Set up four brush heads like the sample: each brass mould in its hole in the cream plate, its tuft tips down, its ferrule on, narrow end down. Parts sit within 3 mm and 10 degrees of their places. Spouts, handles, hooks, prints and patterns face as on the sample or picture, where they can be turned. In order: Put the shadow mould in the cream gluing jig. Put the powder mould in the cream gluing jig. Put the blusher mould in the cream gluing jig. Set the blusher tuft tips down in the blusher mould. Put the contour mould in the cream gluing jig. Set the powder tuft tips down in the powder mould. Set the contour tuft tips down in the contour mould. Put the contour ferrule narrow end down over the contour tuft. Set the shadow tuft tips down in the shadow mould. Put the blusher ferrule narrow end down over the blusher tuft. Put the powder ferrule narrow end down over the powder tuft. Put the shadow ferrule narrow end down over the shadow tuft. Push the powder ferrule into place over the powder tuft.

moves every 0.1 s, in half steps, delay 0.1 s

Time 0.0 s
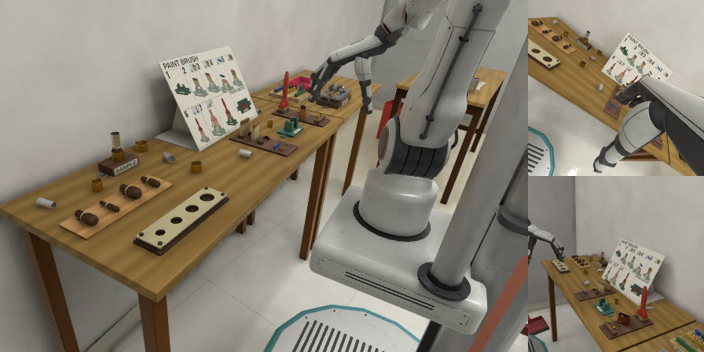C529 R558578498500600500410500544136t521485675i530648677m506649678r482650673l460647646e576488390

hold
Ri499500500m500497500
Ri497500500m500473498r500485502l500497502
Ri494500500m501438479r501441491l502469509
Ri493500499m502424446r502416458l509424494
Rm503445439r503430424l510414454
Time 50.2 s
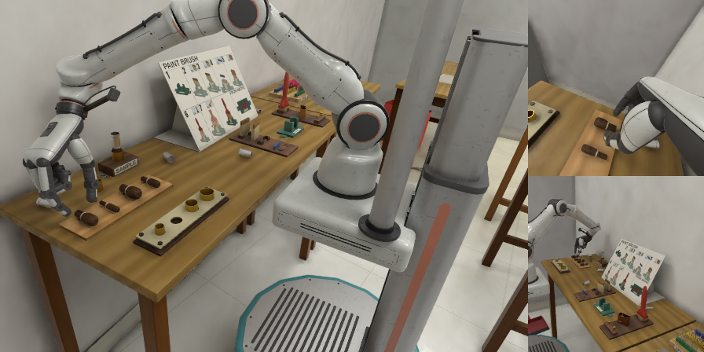C529 R403621417529594484453500412025t521534676i522600678m509562605r486557594l470556584e490520456

hold
hold
R501508501t500505500i500495500
R501520501499500499500t500510500i500490500
R501526501t500511500i500489500
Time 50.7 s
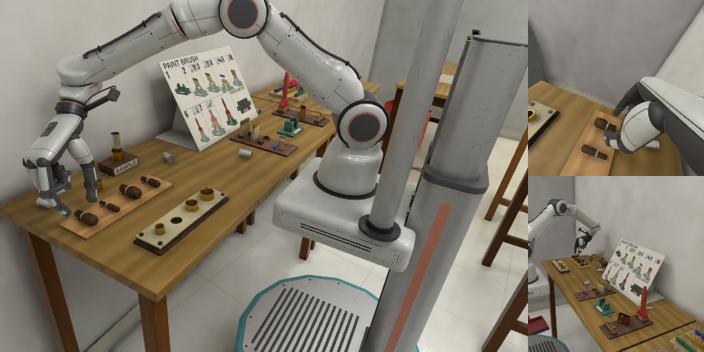C529 R403622417529594484453500412024t521535676i522599678m509562605r486557594l470556584e489520456

R501524501t500510500i501488500
R501516501t500501500i500498500
R501510501t500505499i500494499m500500497r500500497l500500498
Rt500502500i500498500m500499500r500499500l501500500
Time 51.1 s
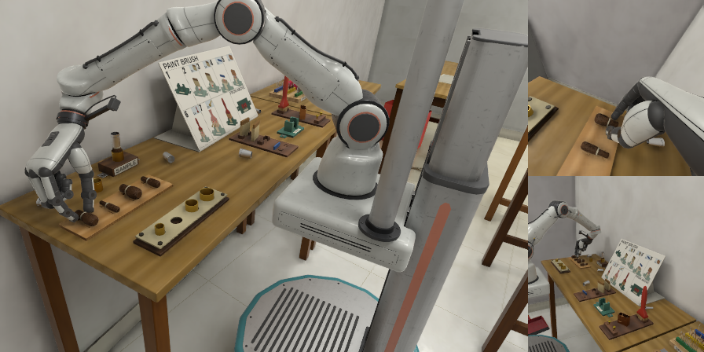C529 R403627417530594484453499412006t522547676i522586678m509562605r486557594l470556584e487523456

Rt500501500i500498500m500499500r500500501
Rt500503499i500496499m500500499r500500499l500500499
Rt500507498i501492497m500500495r500500496l500500496
Rr500500496l501500496
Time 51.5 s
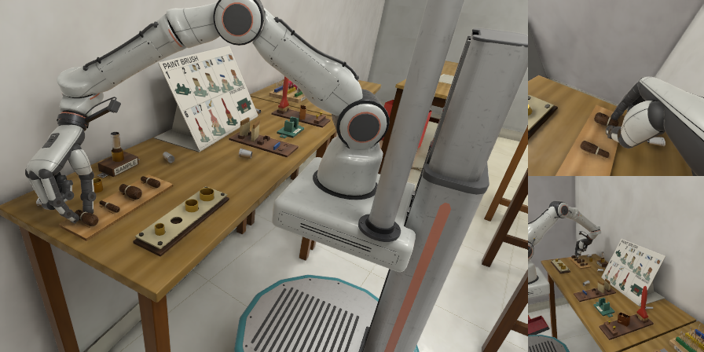C529 R403628417529594484453499412004t522548676i522584678m509561604r486557593l470556584e487523456

Rt501508498i501492498m500500495r500500496l501501496
R506488503500498503500m500500496r500500496l501501496
R511476502500496506500m500500496r500501496
R520468505496492513500t501509498m500500496r500501496l500501497
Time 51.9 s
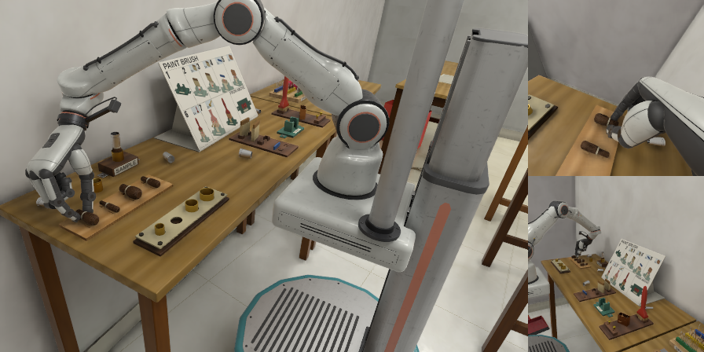C529 R403627417529594484454499411002t521549676i523581677m509562598r486557587l470557579e488522456

R530468506495486520500m500500496r500501496l500501497
R540472509494482527500i501493498m500500496r499501496l500501497
R543474509494480530500m500500496l500501497
R546480512494480530500m500501496r499502498l500501498
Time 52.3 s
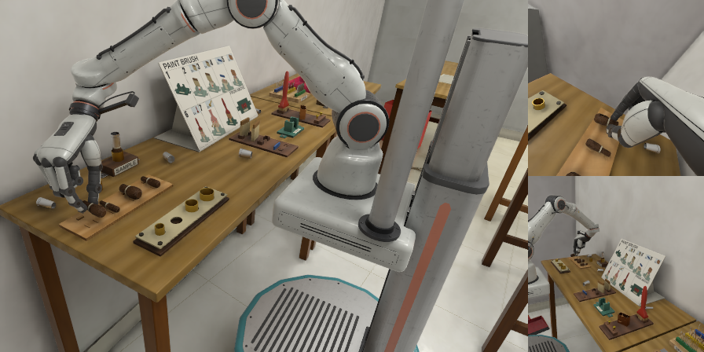C529 R408621418516597483463490407001t521550676i523581678m509562593r486558582l470558575e495513457

R547482510493480529500
R547482510493480529500
R546482512494480527500m500501499r500502499l500501499
R547484513494478527500
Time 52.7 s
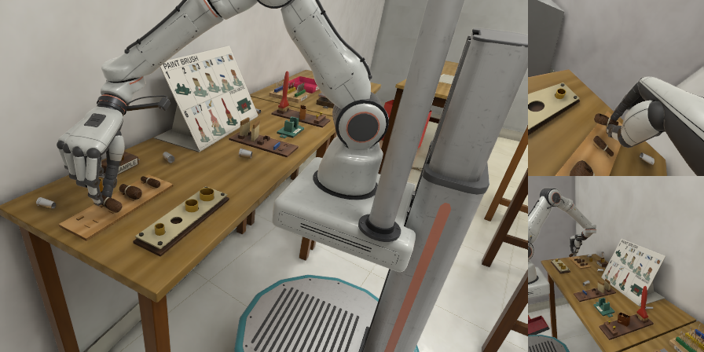C529 R417617420495598480481479404001t521550676i523581678m509563590r486559580l469559573e506503459

R546484512493478529500
R546484512494480530500
R547484513496480529500
R547486513494478527500
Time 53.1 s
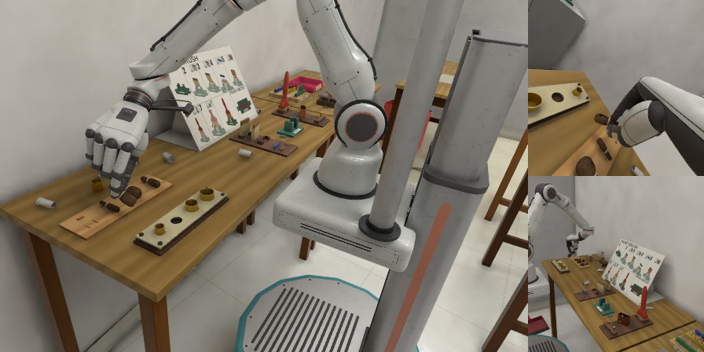C529 R426614422476593473502473404002t521550676i523581678m509564589r486561580l469560572e515497460

R547486513493478529500
R545488513493480529500
R546488512493480529500
R546490512493478529500
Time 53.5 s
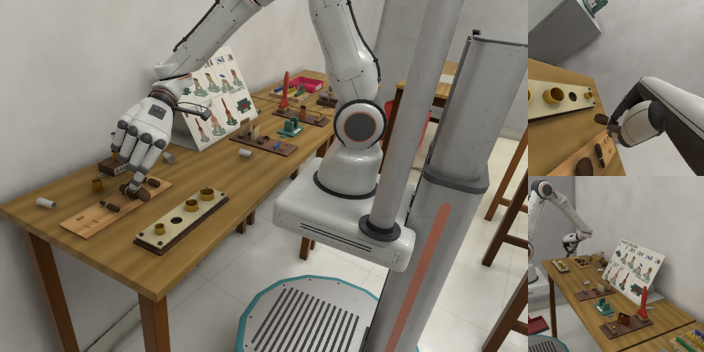C529 R435610424460585464523472407002t521550676i523581678m509564589r486561580l469560572e522493462

R545492513496478529500
R545496513496480529500
R546496515493480529500
R546496515493478529500
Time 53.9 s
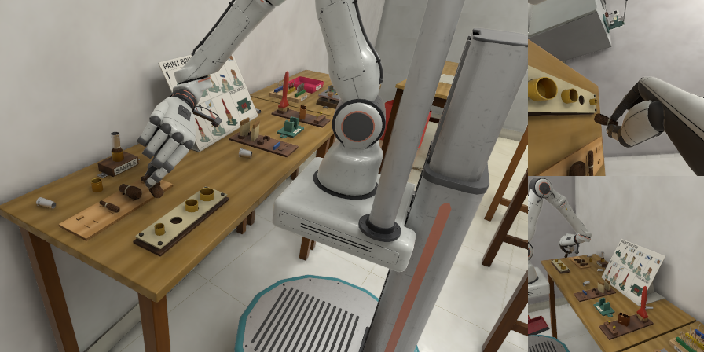C529 R444608427448572454543475413002t521550676i523581678m509564589r486561580l469560572e526492464

R545498513494478530500
R545502513496478529500
R542506514494480527500
R542508514494480527500
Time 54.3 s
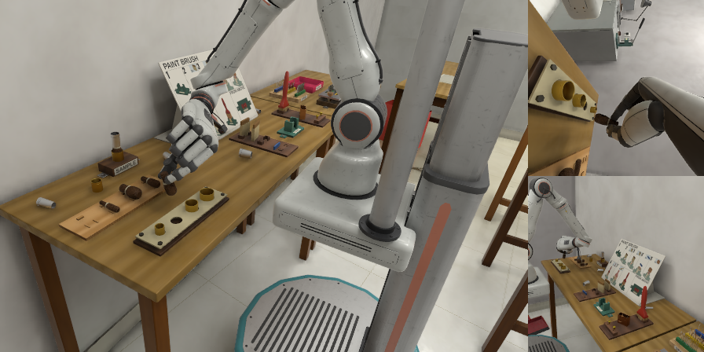C529 R453607429441557442561484422002t521550676i523581678m509564589r486561580l469560572e528492467

R542510514496480529500
R543514512496480529500
R536518511495482523500
R526522507498488514500
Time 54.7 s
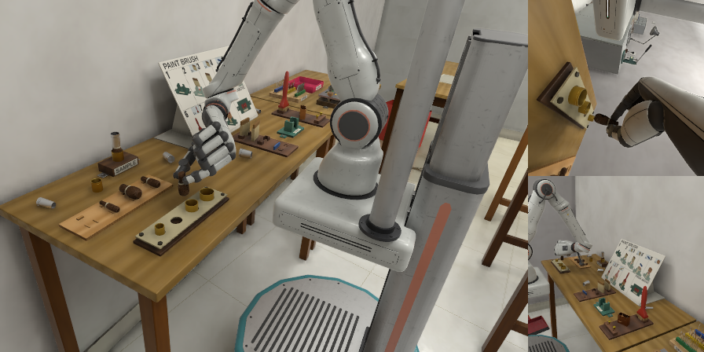C529 R462608431440540431574496433002t521550676i523581678m509564589r486561580l469560572e525493471

R517524505500494506500
R509514502
R504504501500500500500
hold
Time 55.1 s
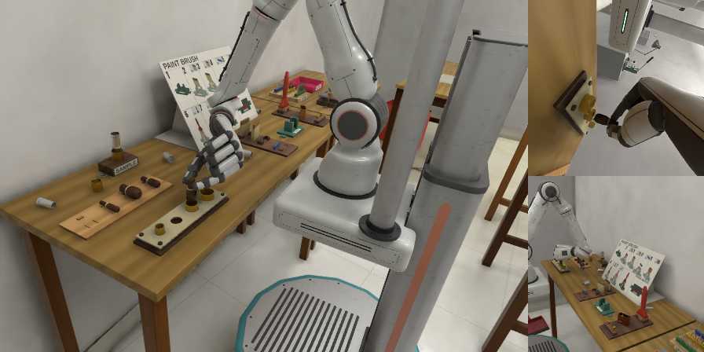C529 R466612432441534427578500437002t521550676i523581678m509564589r486561580l469560572e522496474

hold
R500498500
hold
R500500500
R499500501
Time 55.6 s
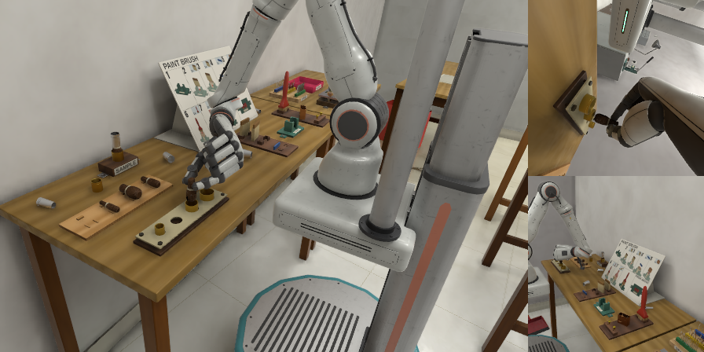C529 R466612432441534427578500437002t521550676i523581678m509564589r486561580l469560572e522496474

hold
hold
hold
R501502499498500496500
R503504497497500494500
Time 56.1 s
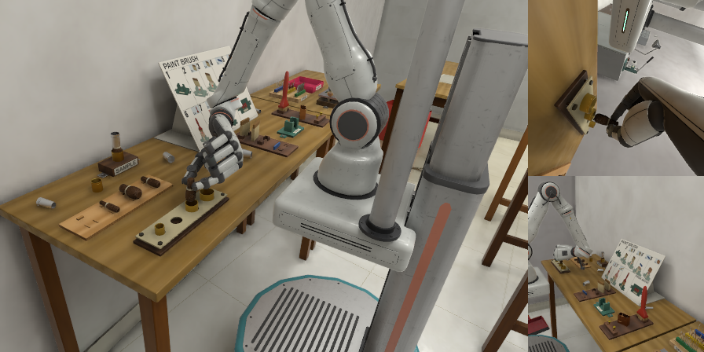C529 R466612432441534427578500437002t521550676i523581678m509564589r486561580l469560572e522496475

R503508500
R501510501499500499500
R501514501
R503518500
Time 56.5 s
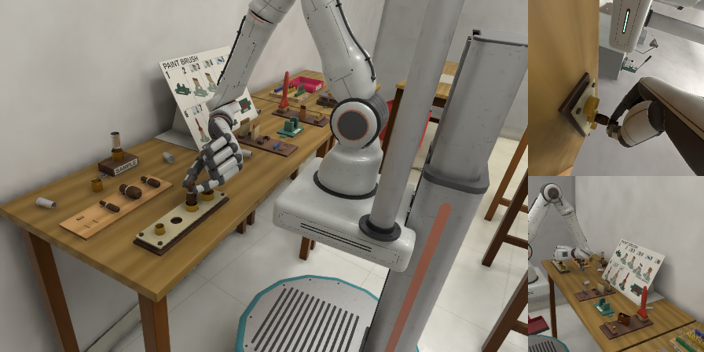C529 R466614432442535426578497437002t521550676i523581678m509564589r486561580l469560572e519497476

R503518500
R501516501
R501512501
R503508500
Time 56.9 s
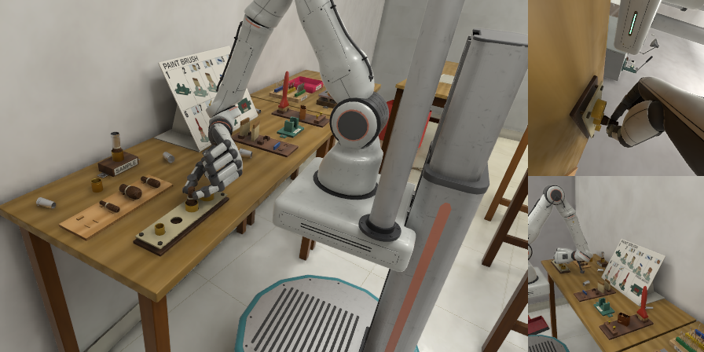C529 R466618432442535426578497437002t521550676i523581678m509564589r486561580l469560572e516500477

hold
hold
Rt502508498
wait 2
R501500501
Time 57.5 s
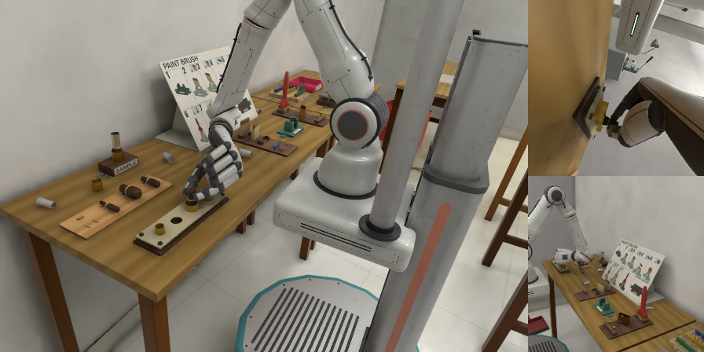C529 R466619432442535426578497437002t521550676i523581678m509564589r486561580l469560572e515500478

Rt501504499i500496499
R500498500t501500500i500499500
R500496500t500499500i500501500
R503494500t500498500i500501500
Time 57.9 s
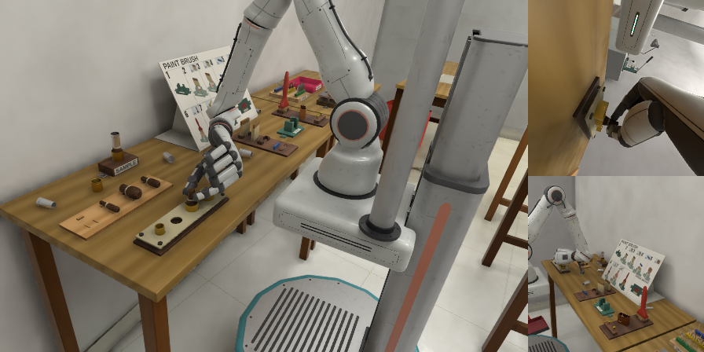C529 R466619432442535426578497437003t522549676i522582678m509564589r486561580l469560572e515500478

R500490500t500498500i500502500
R494484495501502499500t500498500i500503500
R482478490504508493500t500492500i499510500m500497504r500499502l501498504
R471476482509514484500t500488500i499514500m500499505r500497509l500499505
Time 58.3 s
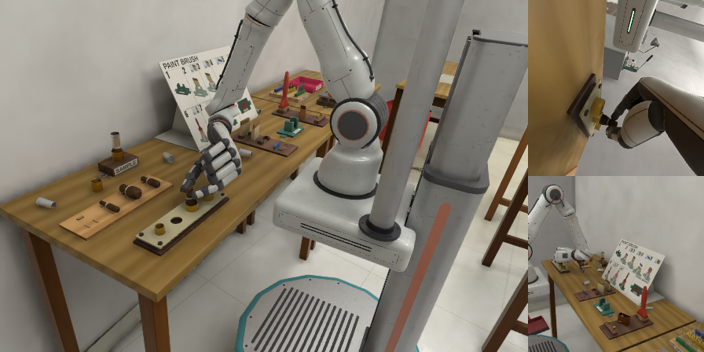C529 R465617431442536427577496436007t521546676i523585678m509564589r486561580l469560572e517499476

R452476478512518478500m500499511r500499507l501497508
R438478479512520475500m500501507r500499504l501499504
R429480487513520474500m500500504r500500503l500500502
R425484499513522474500m499500503l500500502
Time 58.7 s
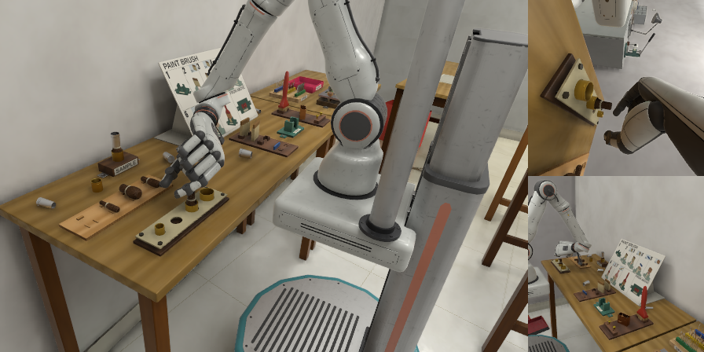C529 R453613427440553440566490426024t521535676i522598678m509563599r486559587l469557579e522494469

R424488512513522474500r500500503
R428490523514522475500m500500503r500500503l501500502
R429494530514522475500m500500503r500500503l501500502
R430498536514524475500m500500503r500499502
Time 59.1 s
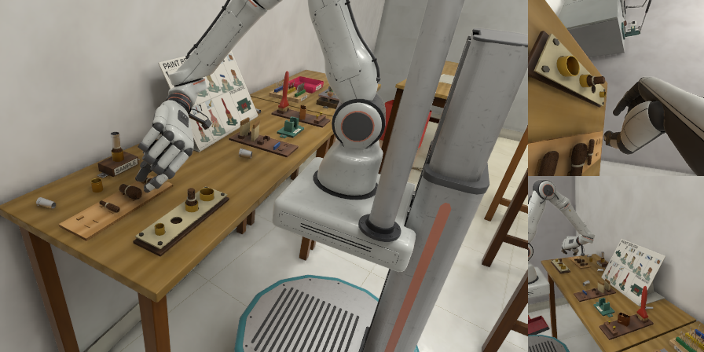C529 R436612431445571456551487415025t521534676i522599678m509562602r486558591l469557582e522494466

R431502537514522475500m500500503r500499502l500499502
R433504539516522474500
R431506537516522474500l501499501
R432508536516522477500l501499501
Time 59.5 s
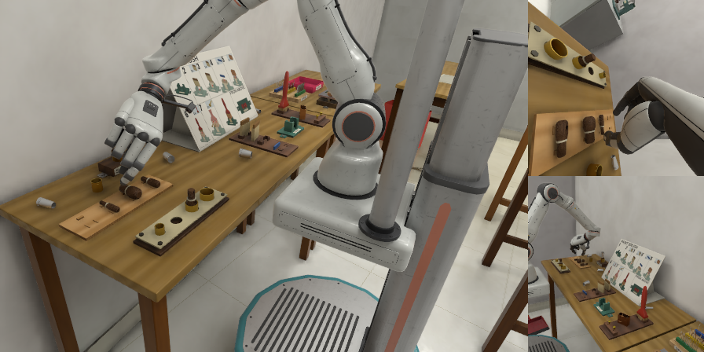C529 R421613440456586473534488407025t521534676i522599678m509562605r486557594l469556584e515498466

R431510535516524477500
R431512532517524475500
R433514526516522477500
R444518520514520478500
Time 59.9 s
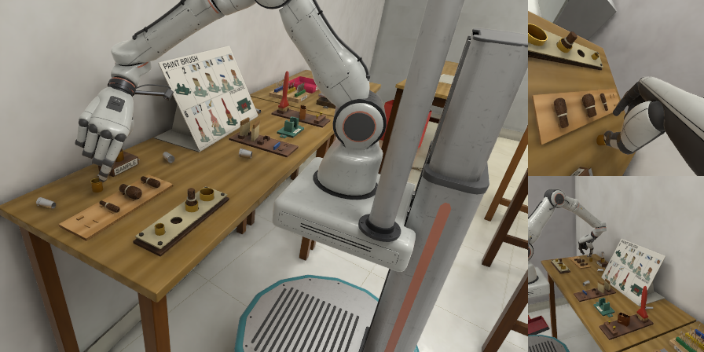C529 R406617448471595490516495401025t521534676i522599678m509562605r486557594l470555585e504505467

R461520513512516484500
R478520507507508493500
R492514503503504497500
R500506503
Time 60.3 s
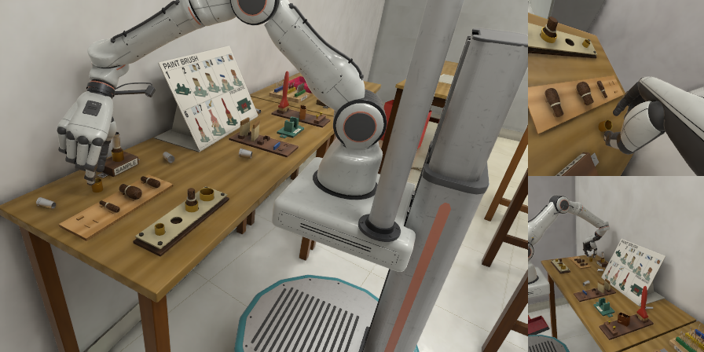C529 R399621450482598499506500400025t521534676i522599678m509562605r486557594l470555585e496514467

hold
hold
hold
hold
hold
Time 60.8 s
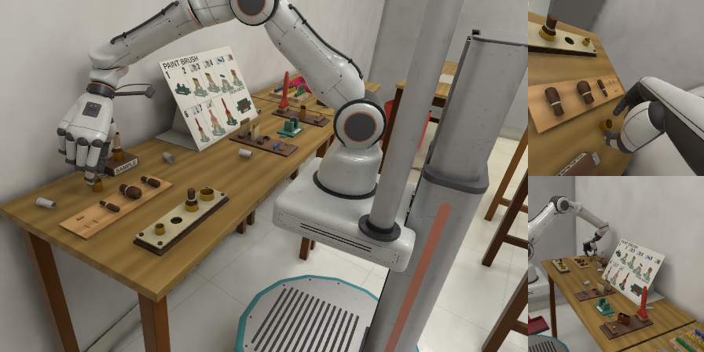C529 R399622451482598499505500400025t521534676i522599678m509562605r486557594l470555585e495514467

hold
R504496501
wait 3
R500510500
R500522500t500502500i499498500
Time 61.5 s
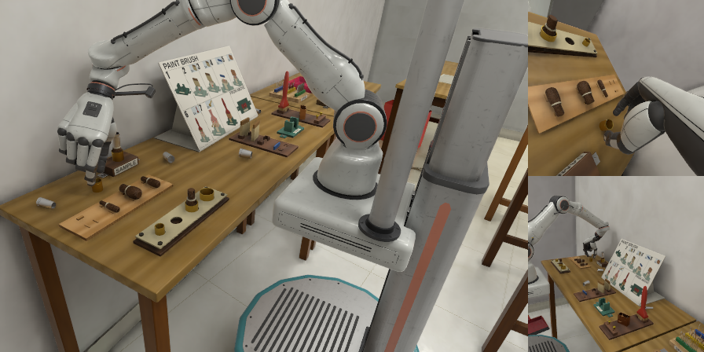C529 R399622451482598499505500400025t521534676i522599678m509562605r486557594l470555585e495514467

R501524499t500508500i500492500
R503514500t500511500i500488500
R503506500t500511500i501488500
Rt500499500i500498500
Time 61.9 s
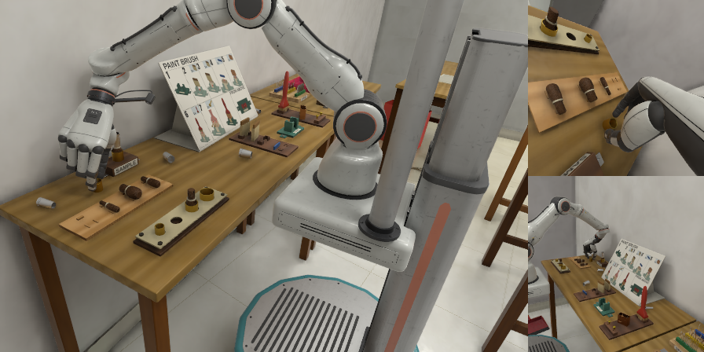C529 R399626450482598499505500400014t521541676i522592678m509562605r486557594l470555585e494516467

Rt500502499i500496498m500500498r500500498l500500499
Rt501507498i501493497m500499495r500500496l501500496
Rt501509498i501492498r500500496l501501496
Rt501509498m500500495r500500496l501501496
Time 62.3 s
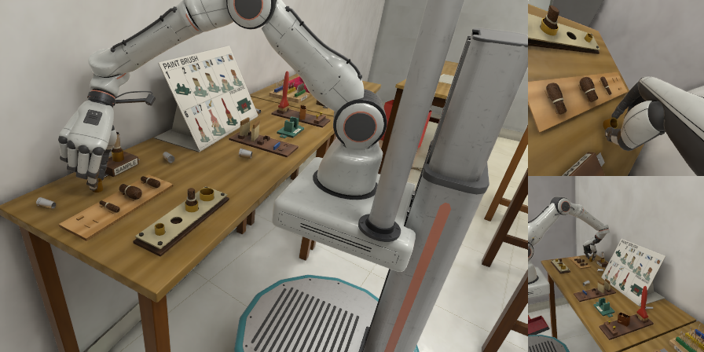C529 R399627450482598499505500400010t521543676i522587677m509562603r486557592l470555583e494516467

R504486501500498500500i501492498m500500495r500500496l501501496
R507474498500496500500t500509498i501491498r500500496
R517460494500492500500m500500496r500501496l500501497
R530452484500486500500m500500496r500501496l500501497
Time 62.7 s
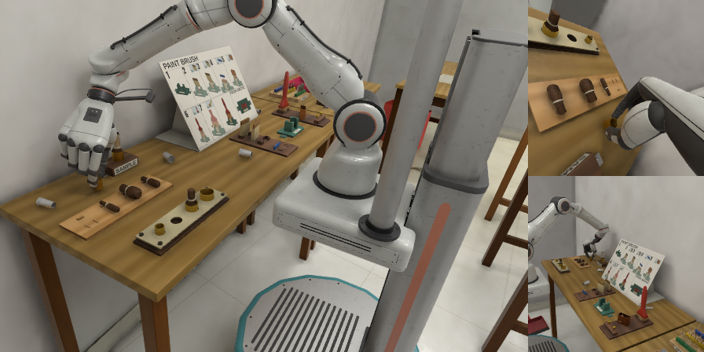C529 R399624450482598499507500400009t521544676i522587678m509562597r486557587l470556578e494515467

R551450473500486500500
R569456463500486500500t501509498m500500496r499501496l500501497
R585464453500484500500
R594474450499484499500m500501497r499501497l500501498
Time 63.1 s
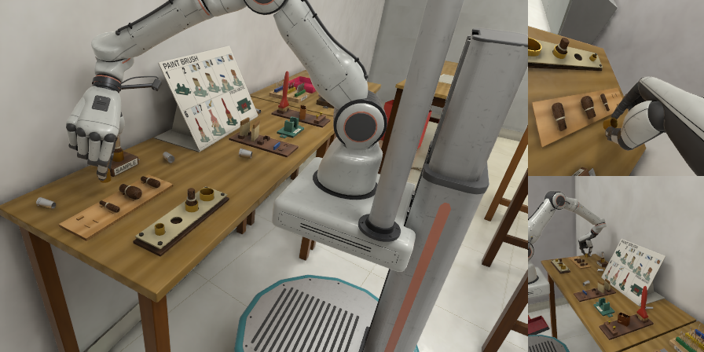C529 R409615445481598497517501401009t521544676i522587678m510562593r486558582l470558575e502507463

R597486450500486497500m500502498r500502498l500501499
R597496450500486497500
R598504446497484497500
R597512447497484497500
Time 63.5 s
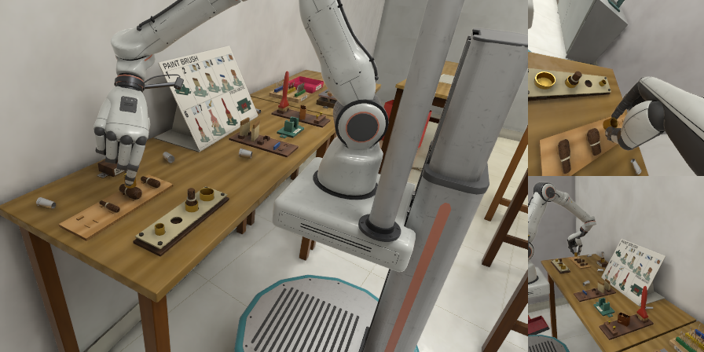C529 R430612433481598496528501404010t521544676i522587678m510564590r486560580l469559572e516496458

R592516452500484497500
R583518456500486497500
R572522462499486499500
R555524472499486499500
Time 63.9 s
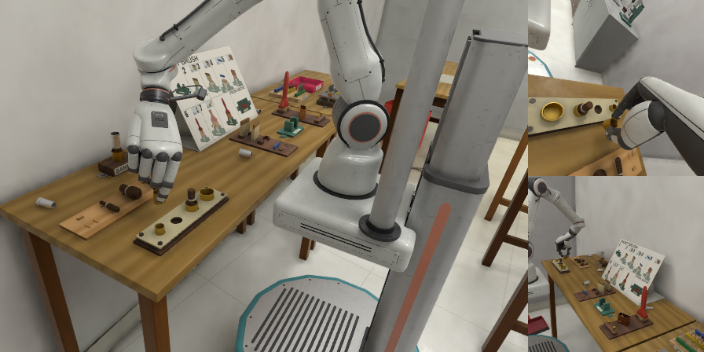C529 R449615422482598494539501408010t521544676i522587678m510564590r486560580l469559572e527491454

R535522483499490499500
R518520492499494499500
R507512498
hold
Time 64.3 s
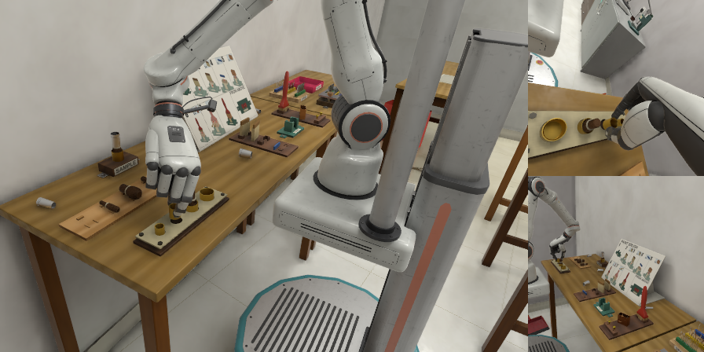C529 R458620418483598492546501411010t521544676i522587678m510564590r486560580l469559572e528490453

R501498501
hold
R503498503499500499500
R503498503497500497500
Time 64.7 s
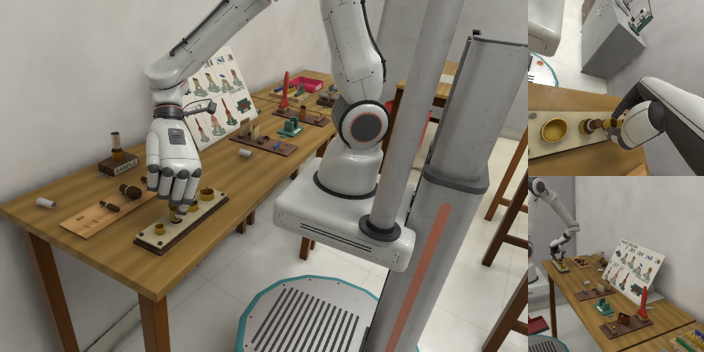C529 R458621418484598492546500411010t521544676i522587678m510564590r486560580l469559572e527491453

R501500501496500499500
R501506501
R501510501
R501512501
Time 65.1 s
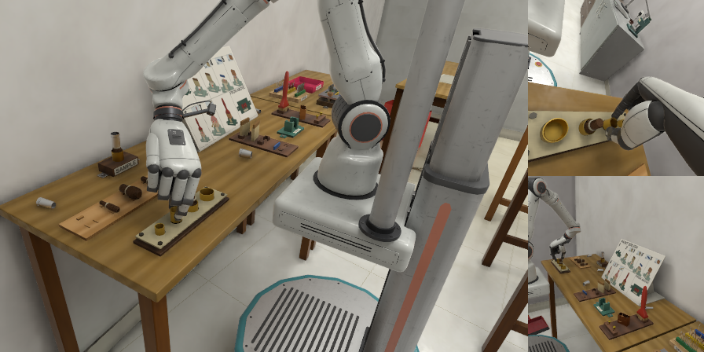C529 R458622418484598490546498411010t521544676i522587678m510564590r486560580l469559572e526491453

R503512500
R504508501
R501504501
hold
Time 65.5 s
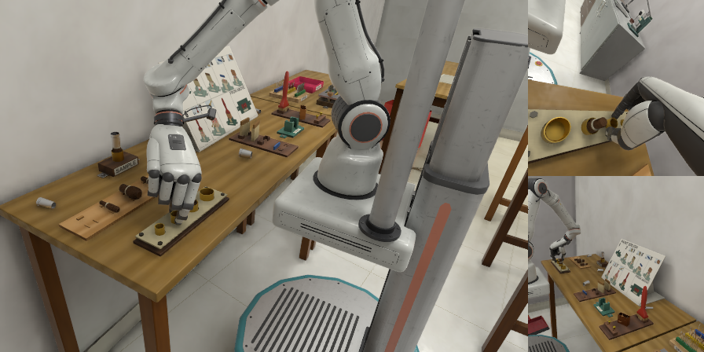C529 R458625418485598490546498411010t521544676i522587678m510564590r486560580l469559572e524492453

R501498501
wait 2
Rt500507498i501493498r500501500
R501496501t500502499i500498499
R501494501t500499500i500501500r500499500
R501492501t500499500i500501500r500499500
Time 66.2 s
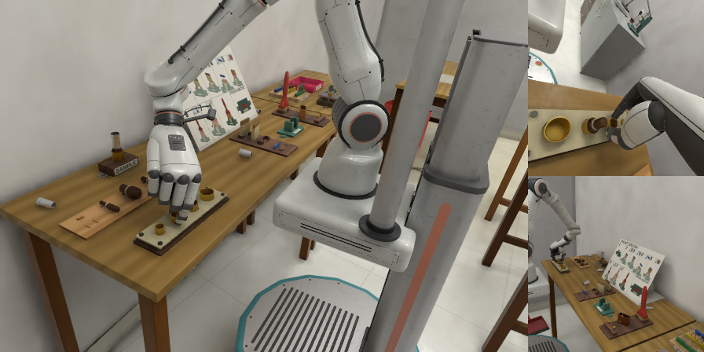C529 R458625418484598490546498411011t521544676i522587678m510564590r486561580l469559572e524492453

R500486503499502499500t500498500i500502500
R497480503500506497500t500498500i499502500
R489472509501512493500t500495500i499507500m500499502r500500502l500499502
R480470517501520487500t500492500i499509500m499501505r500497504l500499504
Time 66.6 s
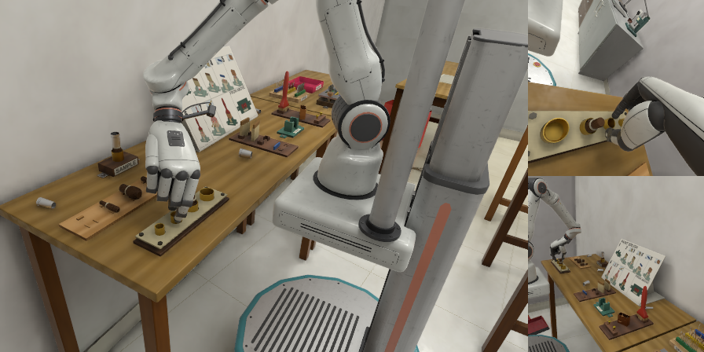C529 R457622418485598490544497410014t521541676i522589678m510564590r486560580l469559572e525491453

R466470526499528483500t500494500i500507500m499498509r500498508l500498504
R459474530499530483500m500499505l501498508
R452478535499530483500m500497507r500500504
R451482534502530483500m500498506r500500503l500500504
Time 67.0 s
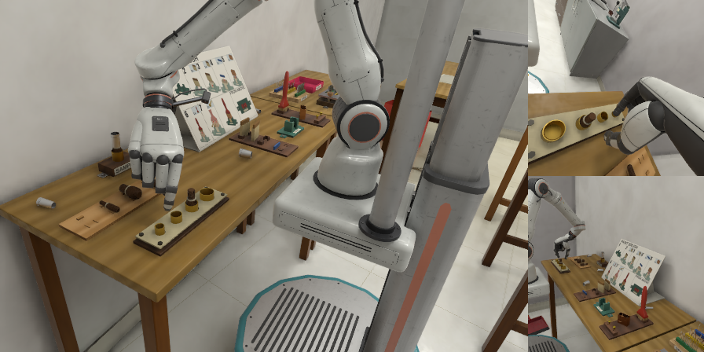C529 R451616423495600492525494404025t521535676i521599678m509562597r486557587l469557578e523492455

R448486537502530483500r500500503l501500502
R451490536501530484500m500500503l501500502
R451494536501530484500m500501502r500500503
R449498538501530484500r500500503l500499501
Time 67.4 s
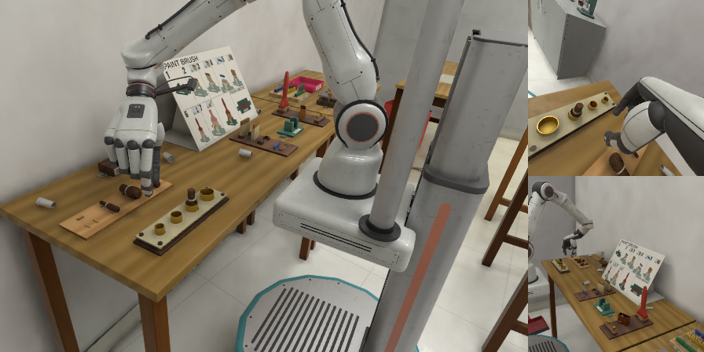C529 R440613430507599492502492400024t521534676i521599678m509560603r486557591l470556583e516497459

R449502538501530484500m500501502l500499501
R449506538501532484500m500501502
R451510536501532484500
R454514536502530486500
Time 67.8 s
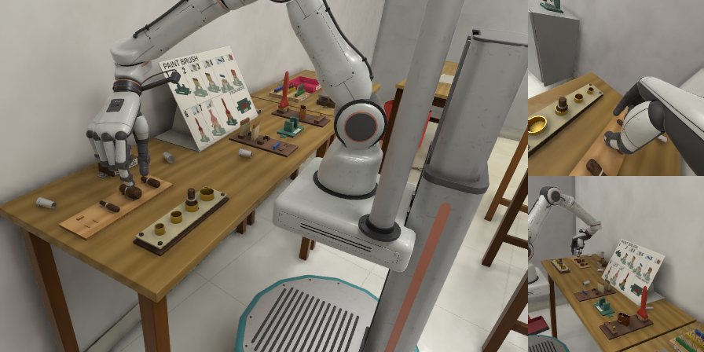C529 R429613438519598489477494403024t521534676i521599678m509561605r486557594l470555584e507503463

R459516530502528486500
R469518523502524489500
R481518515501516493500
R493516507500508497500
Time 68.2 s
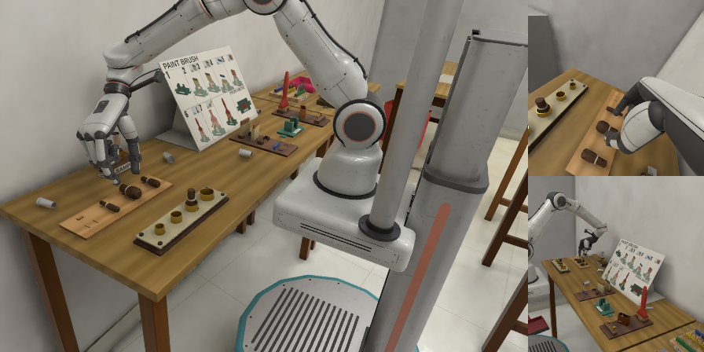C529 R420617445528595485456499410025t521534676i521599678m509561606r486557594l470555585e500509467

R500510503
R501502501
hold
R503498500501500501500
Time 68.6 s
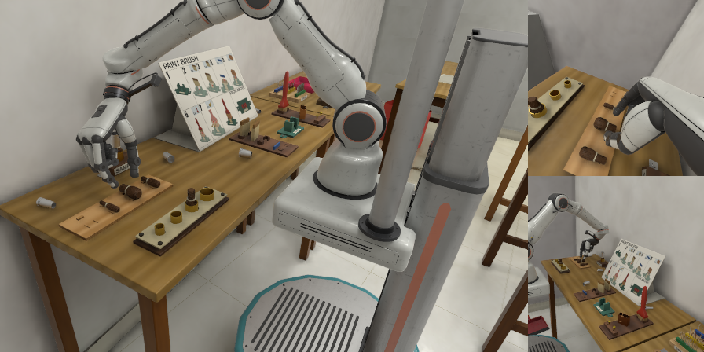C529 R418620446529594484453499412025t521534676i521599678m509561606r486557594l470555585e499511468

R503498500
hold
R501506501
R501516501
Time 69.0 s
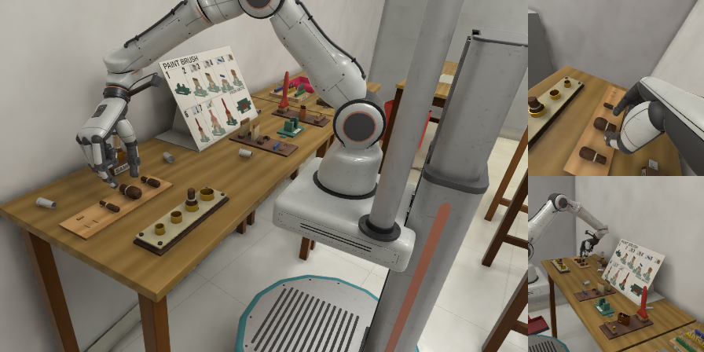C529 R418620446529594484453500412025t521534676i521599678m509561606r486557594l470555585e499511468

R503522500
R503522500t501502500i500496500
R501520501t500508500i500491500
R501518501t500511500i500487500
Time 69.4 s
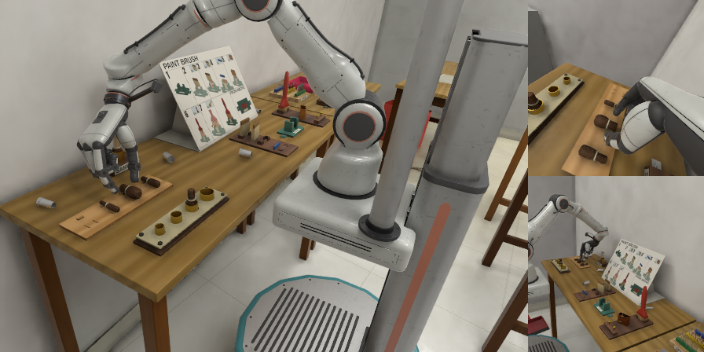C529 R418624446529594484453500412024t521535676i521598678m509561606r486557594l470555585e497513468

R501512501t500511500i501488500
R503508500t500509500
Rt500501500i500496499m500500499
Rt500503499i501493498m500500496r499500497l501501497
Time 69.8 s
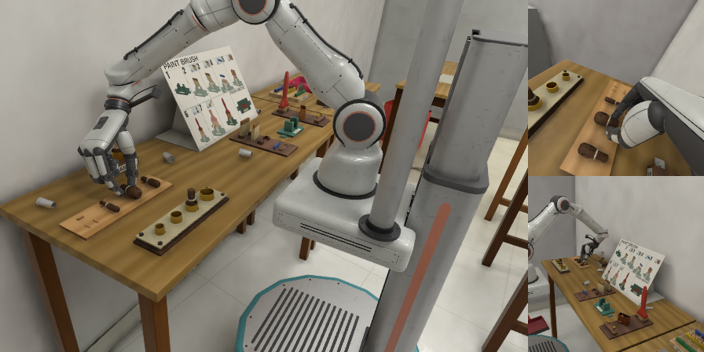C529 R418628446529594484453500412006t521546677i522585679m509562606r486557594l470555585e496514468

Rt501507497i502490496m500499495r500500496l501501496
Rm500500495r500500496
Rt501510497i501491497m500500495r500500496l501501496
R503496500i501492498m500500495r500500496
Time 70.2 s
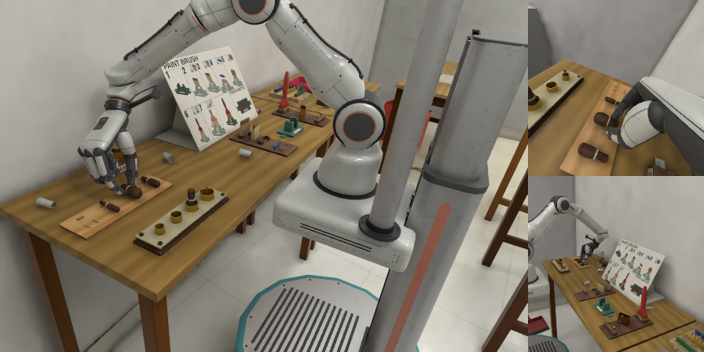C529 R418628446529594484453500412005t522546676i523582677m509561601r486557590l470556581e496514468

R507488501499498501500m500500496r500500496l501501497
R513480501499496504500t501509498m500500496r500501496l500501497
R520476502495490512500m500500496r500501496l500501497
R528478501490484518500m500500496r499501496l500501497
